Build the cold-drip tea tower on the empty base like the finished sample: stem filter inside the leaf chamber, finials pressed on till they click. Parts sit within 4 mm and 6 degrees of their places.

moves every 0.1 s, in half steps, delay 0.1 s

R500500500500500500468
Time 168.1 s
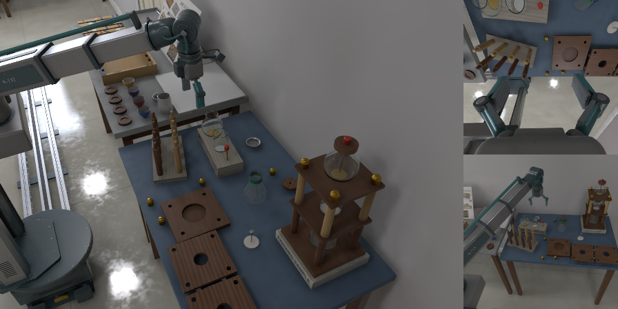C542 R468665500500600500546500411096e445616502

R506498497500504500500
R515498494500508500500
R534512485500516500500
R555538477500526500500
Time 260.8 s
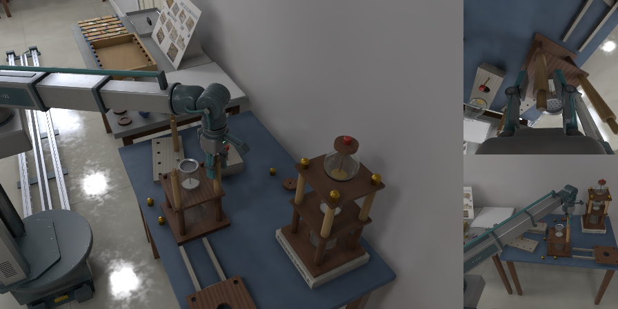C542 R487691449500600499443499418042e463638458

R500414500
R500406502
R495420509
R485442523
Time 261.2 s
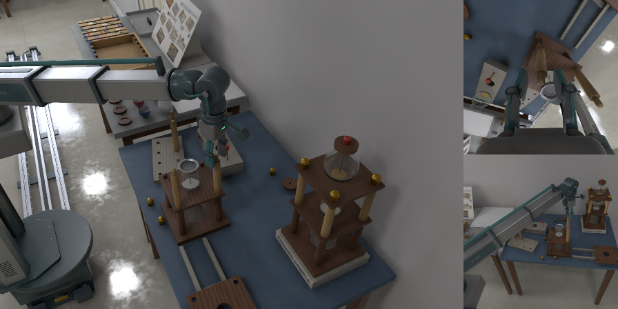C542 R487678450500600499443499418042e463628458

R469464545
R450486572
R440500594
R434512609
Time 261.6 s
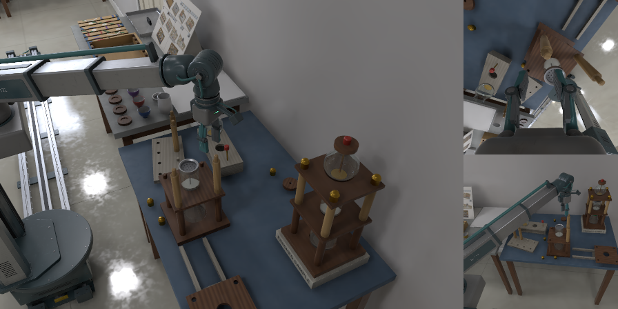C542 R480672460500600499443499418042e456621468

R433520616
R435526617
R437530619
R441534618
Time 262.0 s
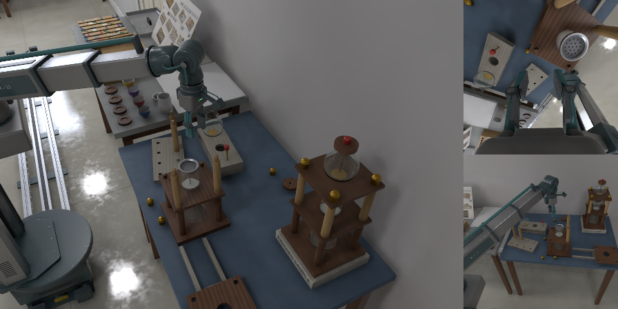C542 R469676480500600499443499418042e445625486

R443538618
R445542618
R445546618
R447548617
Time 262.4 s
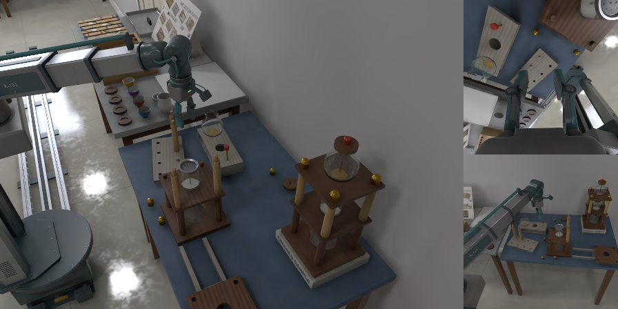C542 R459683500500600499443499418042e435632503

R449552615
R449556615
R451560613
R452566609
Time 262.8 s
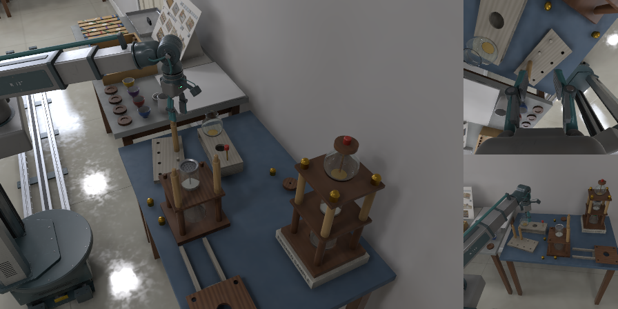C542 R450692520500600499443499418042e426640520

R458568596
R467566576
R477568550502500502500
R488574526
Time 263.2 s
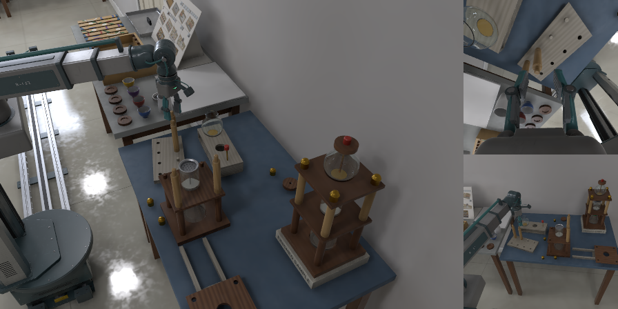C542 R444704534500600499443499418042e419650532

R496582511
R498590502
R500584500
R500572500
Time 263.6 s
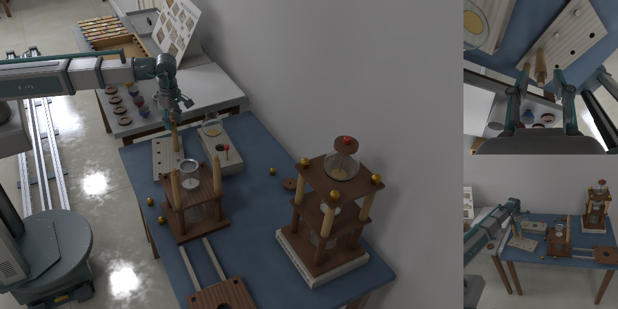C542 R444717535499600499443499418042e419659533

R500552500
hold
hold
hold
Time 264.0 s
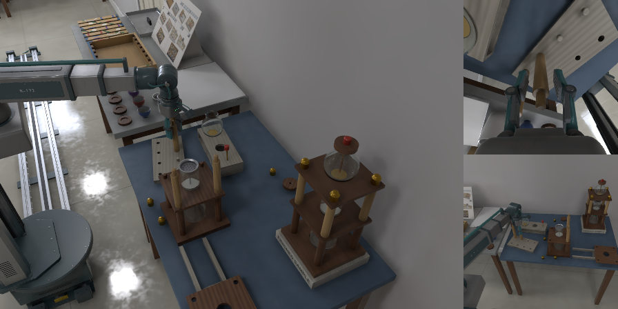C542 R444725535500600500443499418042e419667533

hold
R500500500500500500472
hold
hold
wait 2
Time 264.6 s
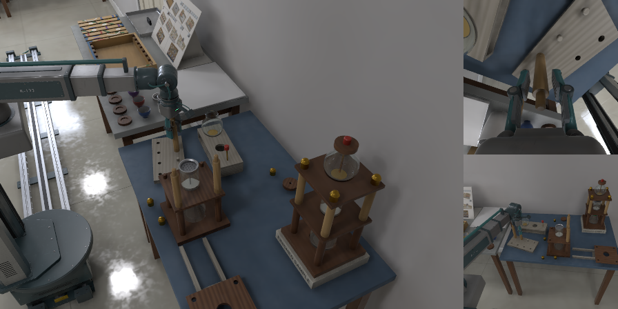C542 R444725535500600500443499418025e419667533

hold
hold
hold
R500488500500500500492
R500468500
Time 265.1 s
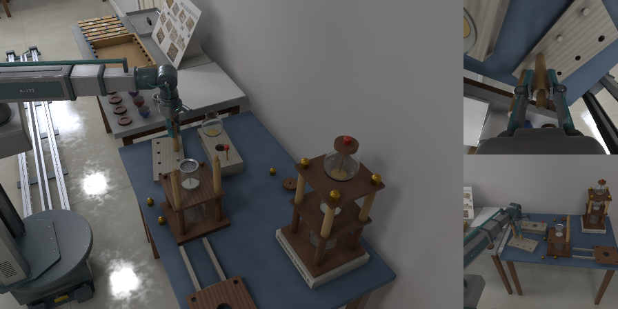C542 R444725535500600500443499418021e419667533

R500446488500496498500
R501434465499492496500
R500430437497486494500
R500428411497480492500
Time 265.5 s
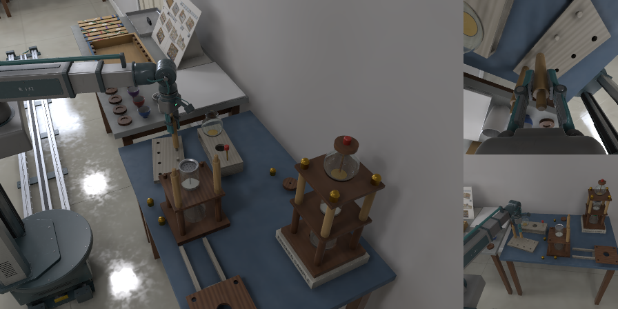C542 R444716532501600499445500416021e418659529

R500430393495478495500
R500432383497478496500
R500434381498480498500
R500436379500484502500
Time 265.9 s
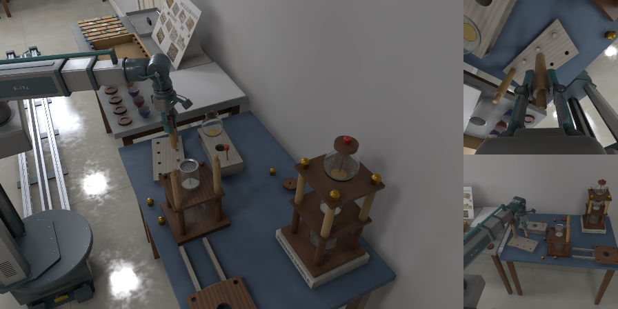C542 R444704514504600498456500410021e416649513

R500436379501486504500
R499438377501490506500
R501440376501492504500
R503442376501494504500
